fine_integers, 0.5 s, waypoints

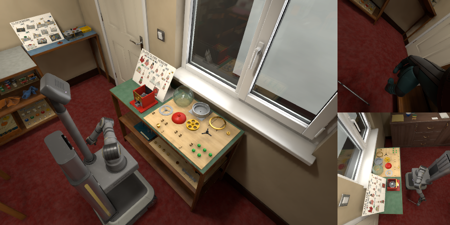R 75 490 388, 1 2 -100, 50 87 2, 8, tips 15 24 91, 15 55 92, 5 36 63. Base. Camera -120 -727 1920, 46 49 -74, 73 -68 0
7533,48973,38799,8054,30320,275,845,1470,2444,9074,1452,5463,9154,548,3634,6260,0,0,0

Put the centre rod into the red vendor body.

7540,48990,26131,8054,30323,277,841,1475,2446,9074,1501,5415,9216,547,3640,6277,-2,-5,0
